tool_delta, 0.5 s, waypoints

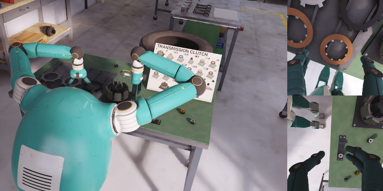R 20 775 1111, 0 100 1, 16 -1 99, 52, tips 0 -35 145, 12 34 146, -12 35 147. L -300 874 1272, 1 100 -1, 99 -1 11, 126, tips 0 75 145, 12 -74 147, -12 -74 147. Base. Camera 945, 5 57 82, 100 -8 0

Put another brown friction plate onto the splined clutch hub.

R500500500500500500499t500500500i500501500m500500500 L498502557501500500500t500500500i500500500m500500500 B500500500
